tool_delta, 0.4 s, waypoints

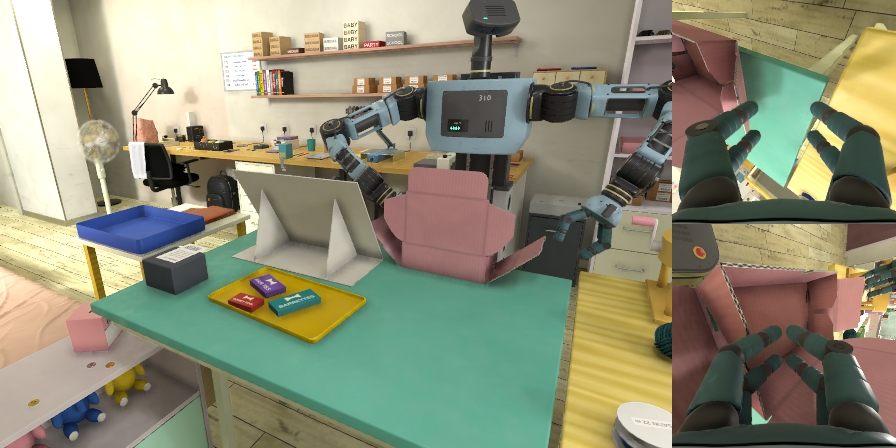R 241 411 1110, 70 64 -32, 49 -75 -44, 3, tips 18 -10 131, 19 10 131, -19 10 131, -19 -10 131. L 575 393 953, -57 82 0, 77 53 -36, 54, tips 19 35 131, 19 -35 131, -19 -35 131, -19 36 131. Base. Camera 493, -1 32 95, 100 3 0

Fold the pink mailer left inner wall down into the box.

R500495504499501500506t500493502i500499500m500500500r500491502 L507503524500500500501t500500500i500499500m500500500r500500500 B500500500
